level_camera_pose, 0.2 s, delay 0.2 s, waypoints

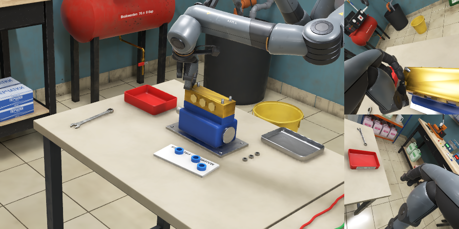R 206 525 1915, 0 100 0, -100 0 3, 96, tips 17 -13 122, 29 106 123, 6 107 125, -18 107 121. L 85 644 1559, 0 100 0, -11 0 -99, 3, tips 17 -33 108, 25 -60 109, 6 -44 75, -13 -41 67. Base. Camera 787, 2 43 90, 100 -5 0
R552631729500600500400500503096t500500500i500500500m500500500r500500500 L521661640500600500489500401003t500500500i500500500m500500500r500500500 B500500500

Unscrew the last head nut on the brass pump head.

L521661639501600499547499412000t502486492i499515491m500500496r500500496
